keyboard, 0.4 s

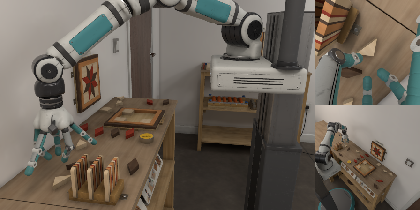R -288 375 713, 0 100 0, -82 0 57, 37, tips 0 -27 146, 111 -36 131, 15 22 147, -15 21 147, -107 -35 135. Base. Camera 465, 0 30 95, 100 0 0

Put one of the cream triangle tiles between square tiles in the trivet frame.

> a2 f38 s7 q1
